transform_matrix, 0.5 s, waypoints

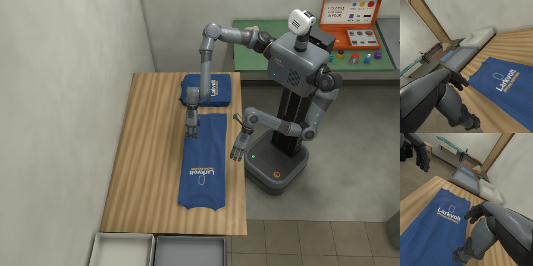R 633 -213 211, -6 9 -99, 86 51 0, 75, tips 17 1 124, 28 92 125, 6 93 125, -17 92 121. L 579 48 211, 6 -9 -99, -93 -36 -3, 75, tips 17 -1 124, 28 -92 125, 6 -93 125, -17 -93 121. Base. Camera 1352 655 1758, -38 -44 -81, -71 70 -5
right matrix: -0.510 0.858 -0.058 0.633 0.853 0.514 0.092 -0.213 0.109 -0.003 -0.994 0.211; gripper: 0.075; thumb: 0.017 0.001 0.124; index: 0.028 0.092 0.125; middle: 0.006 0.093 0.125; ring: -0.017 0.092 0.121
left matrix: 0.360 -0.931 0.063 0.579 -0.927 -0.365 -0.087 0.048 0.104 -0.027 -0.994 0.211; gripper: 0.075; thumb: 0.017 -0.001 0.124; index: 0.028 -0.092 0.125; middle: 0.006 -0.093 0.125; ring: -0.017 -0.093 0.121
base: 0.000 0.000 0.000

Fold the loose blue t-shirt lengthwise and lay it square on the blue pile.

right matrix: -0.769 0.629 -0.117 0.669 0.616 0.777 0.132 -0.204 0.174 0.030 -0.984 0.180; thumb: 0.017 0.002 0.124; middle: 0.006 0.092 0.125
left matrix: 0.558 -0.822 0.115 0.583 -0.812 -0.569 -0.129 -0.116 0.171 -0.022 -0.985 0.180; index: 0.027 -0.092 0.125; ring: -0.016 -0.093 0.121
